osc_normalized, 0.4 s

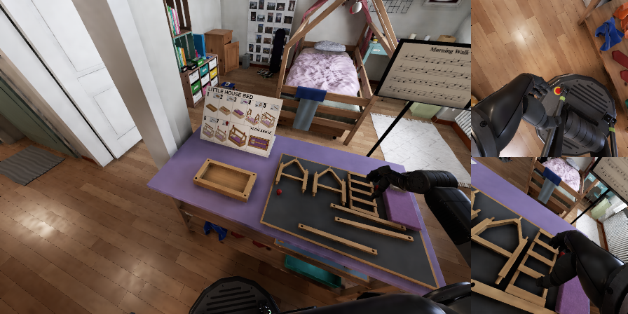R 382 -610 850, 6 11 -99, 87 -50 0, 80, tips 15 -1 125, 21 94 125, 4 94 125, -12 95 122, -27 93 108. L 69 258 510, -6 -76 -65, -42 -57 71, 60, tips 15 -9 124, 21 -84 126, 4 -84 125, -12 -85 122, -28 -87 109. Base. Head -8 46. Camera 72 -13 1437, 68 -10 -73, -14 -99 0

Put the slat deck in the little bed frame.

[-0.004, 0.001, -0.082, 0.000, 0.000, 0.000, -0.67, 0.000, 0.000, 0.000, 0.000, 0.000, 0.000, 0.000, 0.000, 0.000, 0.000, 0.000, 0.000, 0.000, 0.000, 0.000, 0.000, 0.000, 0.000, 0.000, 0.000, 0.000, -0.26, 0.000, 0.000, 0.000, 0.000, 0.000, 0.000, 0.000, 0.000, 0.000, 0.000, 0.000, 0.000, 0.000, 0.000, 0.000, 0.000, 0.000, 0.000, 0.000, 0.000]
